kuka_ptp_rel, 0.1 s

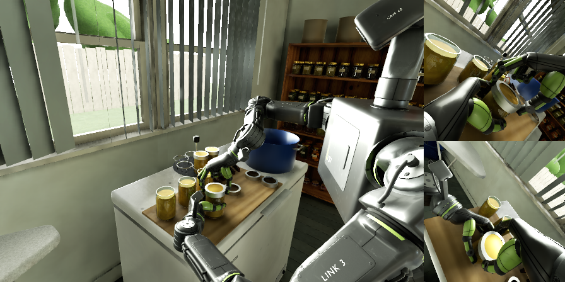R joints 85 41 -98 130 42 -85 94, 416 -103 111, 0 1 -100, 100 0 0, 65, tips 17 9 125, 24 88 126, 6 89 125, -10 43 56, -22 42 51. L joints 39 20 -62 76 126 -44 -7, 416 -106 64, -60 -77 -22, -79 61 -1, 59, tips 15 -10 125, 21 -84 125, 4 -85 125, -13 -85 122, -28 -82 109. Torso joints 460. Base. Camera 309 562 527, 18 -92 -34, -98 -20 4

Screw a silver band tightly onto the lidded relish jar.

R: PTP_REL {A1 -1.50, A2 -3.70, A3 1.81, A4 -2.40, A5 1.97, A6 -7.61, A7 8.63}
R: GRIP(51.2)
R: SET_thumb({thumb_x 0.2, thumb_y -9.2, thumb_z 1.0})
R: SET_index({index_x 0.5, index_y 4.9, index_z 0.0})
R: SET_middle({middle_x 0.0, middle_y 4.9, middle_z 0.5})
L: GRIP(44.5)
